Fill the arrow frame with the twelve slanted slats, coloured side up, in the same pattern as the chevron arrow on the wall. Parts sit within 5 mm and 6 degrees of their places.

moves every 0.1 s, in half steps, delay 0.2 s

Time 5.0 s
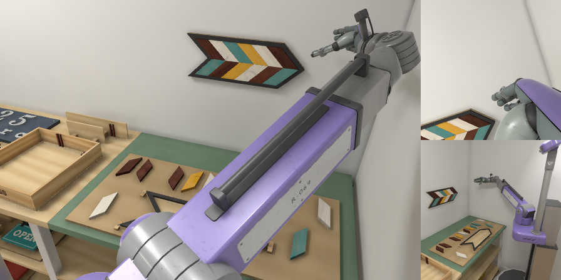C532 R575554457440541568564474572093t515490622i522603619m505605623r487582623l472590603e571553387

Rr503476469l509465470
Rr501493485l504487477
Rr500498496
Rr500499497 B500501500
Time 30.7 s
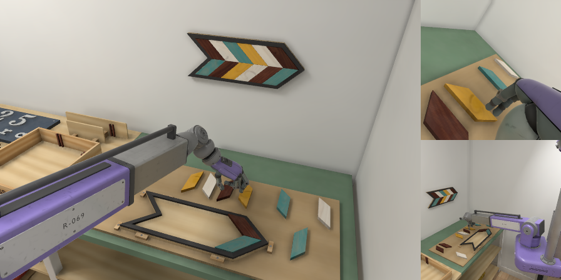C532 R520679465504600499598496479050t515515622i523580623m506580623r491532578l482532570e478625445

R495516526502516504500
hold
hold
R500498498
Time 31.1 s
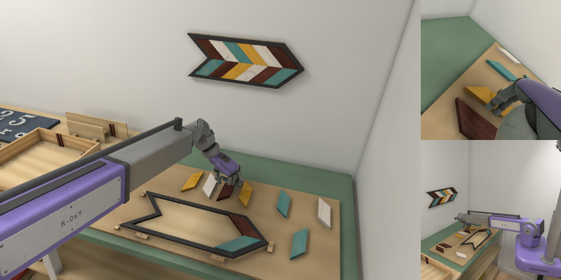C532 R518683472500600500594500465050t515515622i523580623m506580623r491532578l482532570e480628456

hold
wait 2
R500510496t500503500i500499500m500496500
R500520496498500500500t500506500i500495500m500493500
R500522496t500509500i500492500m500495500
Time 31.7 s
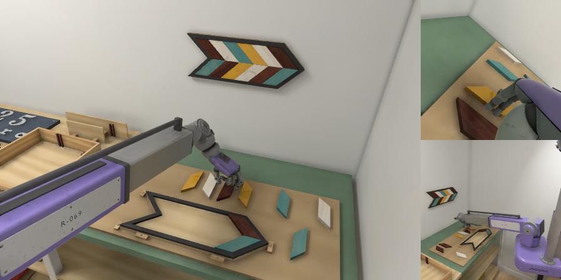C532 R518684472500600500594500466047t515517622i523580623m506578623r491532578l482532570e480628456

R500514498t500508500i500491500m500494500
R500506498t500503500m500495500
R500502500t500504498i500495499m500497499
Rt501518494i499490498m500492497r500499496l501500498
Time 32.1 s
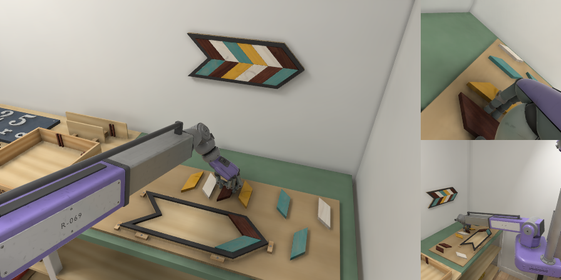C532 R519687472500600499594500466035t515523623i524572623m506573623r491532578l482532570e480631456

Rt503529489i498485497m500487495l502499496
R500496498t503526490r500499496
R500490496t503526491i499485497m499487496r500499496l502499496
R498474490500502500500t503524492r500499496l501499496
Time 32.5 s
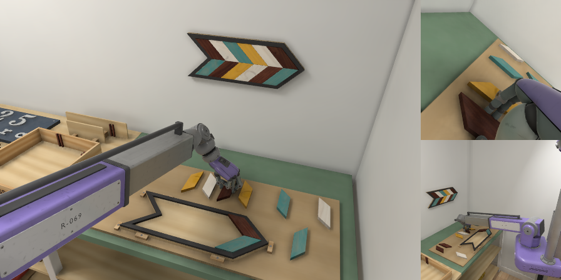C532 R519687472500600499594500466032t515524621i523571623m506571623r491531575l483531566e480632456

R495458480500508500500t502523492i499486497m500488496r500499496l501499496
R490454458500518500500t502520494i499488498m500490497r500499496l501500496
R482462431500528500500t502518494i499489498m500491497r500499496l501500497
R476476401500538500500t502517495i499490498m499492498r500499496l500500497
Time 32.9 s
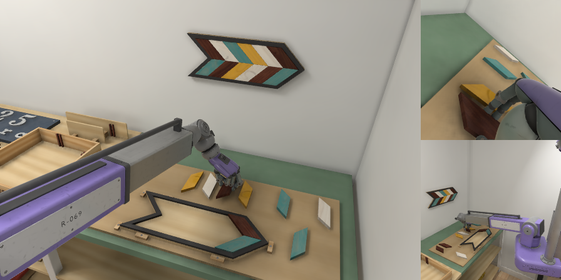C532 R517680466500600500591500458032t515524622i524571623m506571623r491529571l484530561e479626454

R470490381500548500500t501516496r500499496
R469496367500554500500t501515496m500493498r500500496l500501498
R467500361500556500500t502517495r500500496
R467502363498556502500t502518495m500493498
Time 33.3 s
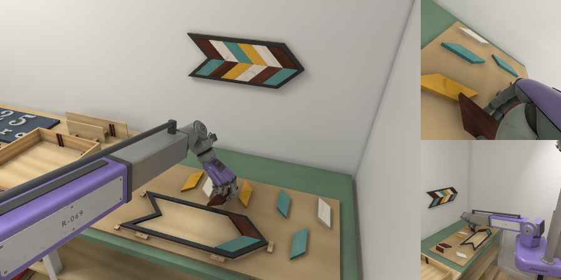C532 R512678446500600500576500434033t515523622i524570623m506571623r492528567l483530558e477623439

R469504371498552502500
R474506395498544502500t502520494m499492497r500500497
R481508419498534500500i498490498
R490508450498522500500t503520494
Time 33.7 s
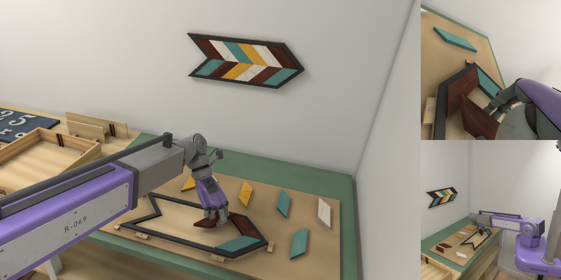C532 R506679421500600501548501413033t515523622i524570623m506571623r492528565l483531557e476623422

R495504472498512500500i499489498m500491498
R498502488t503521493
R498500496t502522493i499488498m500491497
hold
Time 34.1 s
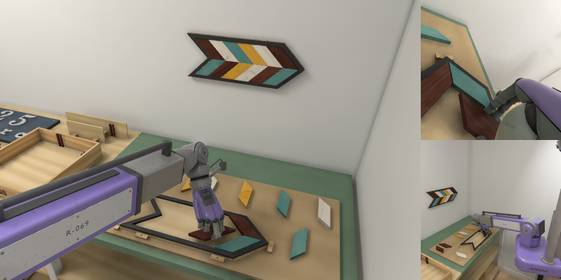C532 R505680414500600500539500408033t516523622i524571623m506571623r492528564l483531556e477624418

Rt502520494
hold
R500504500t502518495i499489498m500492498
R502512502498500500500
